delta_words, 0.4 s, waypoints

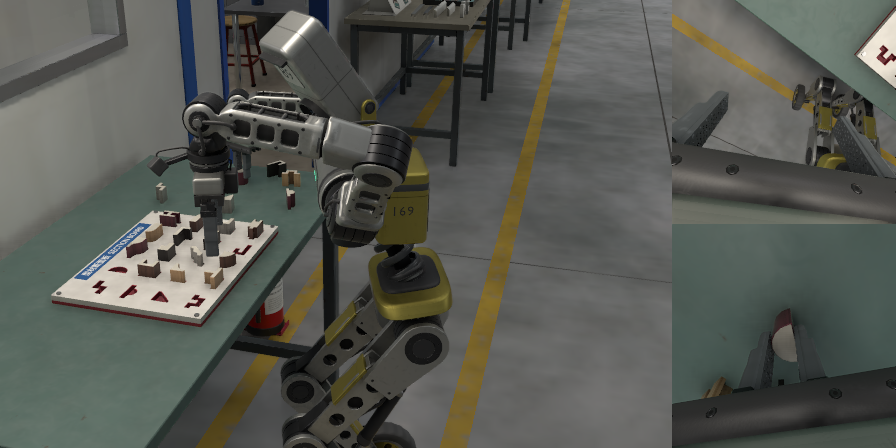R -271 873 2208, 0 100 0, -77 0 63, 22. L -210 613 1272, 0 100 0, -7 0 100, 110. Base. Camera 907, 0 42 91, 100 1 0

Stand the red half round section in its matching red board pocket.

R up 7 close 22
